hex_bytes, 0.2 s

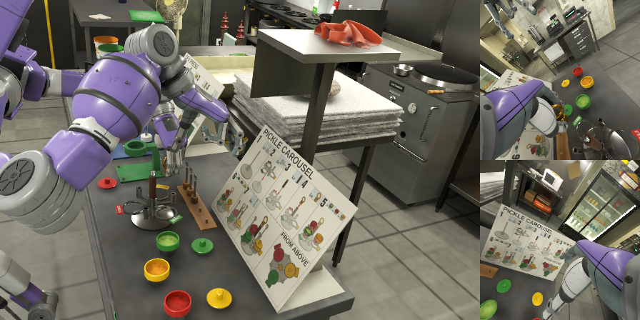R -28 385 716, 0 100 0, 99 0 16, 96, tips 15 -12 123, 23 106 124, 6 106 125, -10 40 66. L -128 564 915, 2 100 -1, -59 3 81, 14, tips 15 -33 124, 24 -62 125, 6 -61 124, -10 -43 56. Base. Camera 748, 5 49 87, 99 -11 0

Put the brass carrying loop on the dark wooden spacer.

80080080080080080000080080080080080080080080080080080080085489B7978058139BFFFF800800800800800800800800800800800800800800800
